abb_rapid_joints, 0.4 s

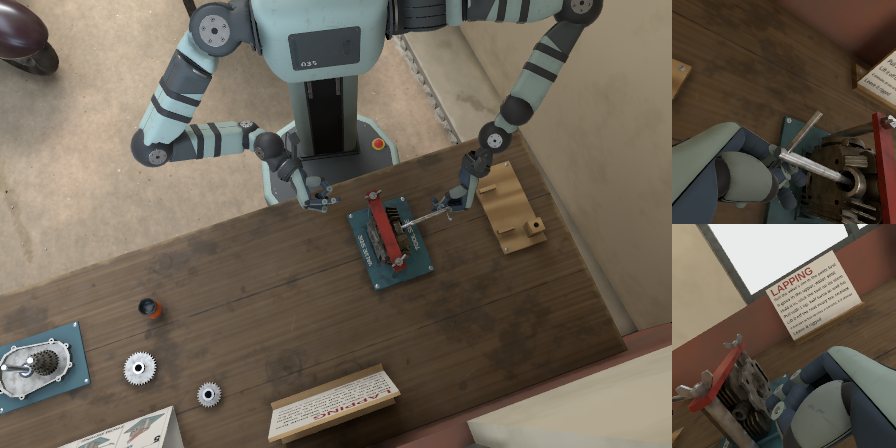R joints 50 45 58 131 -67 25 -70, 378 -13 101, 28 94 -17, 96 -29 -1, 0, tips 17 37 67, 15 40 104, 5 37 62, -8 34 55. L joints 137 75 12 127 7 3 18, 434 202 115, 18 -94 -29, -65 -33 68, 0, tips 13 -52 97, 18 -36 103, 4 -24 95, -9 -37 46. Torso joints 770. Base. Camera 834 -45 1335, -31 2 -95, 13 99 -2
T_ROB_R: MoveAbsJ [49.6,44.8,57.6,130.9,-66.9,25.1,-69.6], vmax, fine, tool0;
T_ROB_R: g_MoveTo 0.0;
T_ROB_R: Set_thumb [17.4,37.2,67.3];
T_ROB_R: Set_index [14.7,40.1,104.2];
T_ROB_R: Set_middle [5.1,36.8,62.1];
T_ROB_R: Set_ring [-8.1,34.1,55.3];
T_ROB_L: MoveAbsJ [136.6,75.0,11.8,127.2,6.8,2.9,18.4], vmax, fine, tool0;
T_ROB_L: g_MoveTo 0.0;
T_ROB_L: Set_thumb [12.5,-51.9,97.2];
T_ROB_L: Set_index [18.4,-35.8,102.8];
T_ROB_L: Set_middle [3.5,-24.3,94.5];
T_ROB_L: Set_ring [-8.6,-36.7,46.2];
Set_torso [770.3];
Set_base [0.0,0.0,0.0];

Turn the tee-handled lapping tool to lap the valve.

T_ROB_R: MoveAbsJ [49.6,44.5,57.7,130.8,-66.9,25.3,-69.7], vmax, fine, tool0;
T_ROB_R: Set_thumb [17.8,37.0,67.5];
T_ROB_R: Set_index [14.9,39.5,104.0];
T_ROB_R: Set_middle [5.2,36.8,62.0];
T_ROB_R: Set_ring [-8.1,34.1,55.2];
T_ROB_L: MoveAbsJ [134.3,57.0,21.6,112.9,23.8,-32.8,73.9], vmax, fine, tool0;
T_ROB_L: Set_thumb [18.6,-71.1,81.7];
T_ROB_L: Set_index [14.1,-21.2,94.0];
T_ROB_L: Set_middle [3.3,-23.4,93.8];
T_ROB_L: Set_ring [-8.5,-36.3,46.7];
Set_base [0.0,-0.1,0.0];
